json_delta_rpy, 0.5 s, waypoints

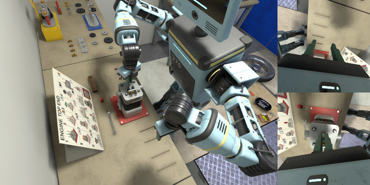R 420 -20 232, 0 0 -100, -94 -33 0, 9. L 400 330 278, 0 0 -100, 100 1 0, 50. Base. Camera 653 502 920, -30 -51 -81, -91 40 8

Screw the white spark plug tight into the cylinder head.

{"right": {"position": {"x": 0.1, "y": -0.2, "z": -0.8}, "rotation": {"roll": 0.0, "pitch": 0.0, "yaw": -1.6}, "grip": 0.22}, "left": {"position": {"x": 0.3, "y": 0.0, "z": -0.1}}, "base": {"forward": -0.1, "left": 0.0, "turn_left": 0.0}}
